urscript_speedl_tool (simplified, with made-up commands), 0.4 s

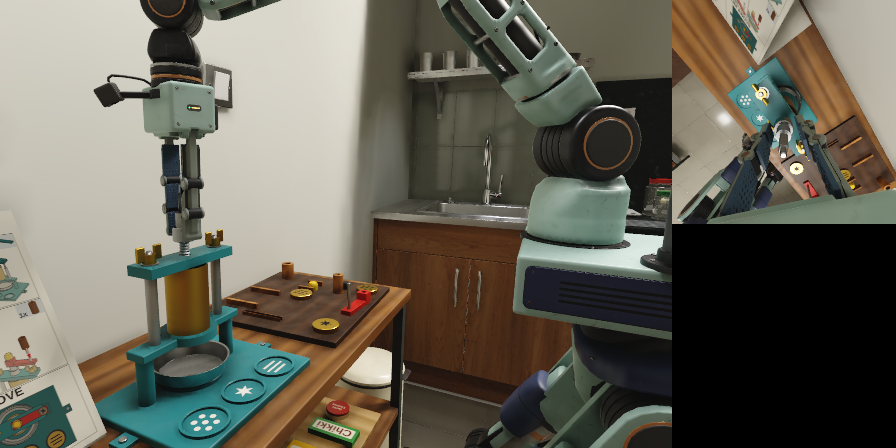R -214 96 562, -1 100 0, -70 0 72, 38. Base. Camera 339, 0 17 99, 100 -1 0

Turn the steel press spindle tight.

speedl(in_tool([0.001, -0.002, 0.000, 0.00, 0.02, -2.04]), a=5)
rq_move(184)
set_base([0.000, 0.000, 0.000])
